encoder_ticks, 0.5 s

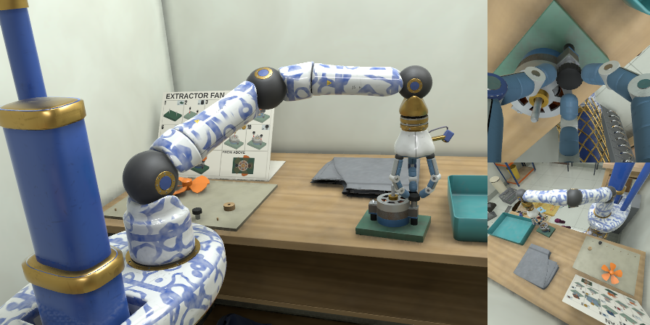R joints 16 66 -71 64 60 85 87, 465 -425 106, -1 0 -100, -95 -32 1, 27, tips 0 -21 146, 18 11 146, -18 11 146. Torso joints 483. Base. Camera -686 -712 595, 80 52 -32, 51 -85 -10
2234,2803,1237,2771,2733,3017,3034,27,0,-21,146,18,11,146,-18,11,146,483,0,0,2048

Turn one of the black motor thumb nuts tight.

2256,2759,1331,2766,2644,2975,2375,28,0,-22,147,19,11,147,-20,12,147,483,0,0,2048
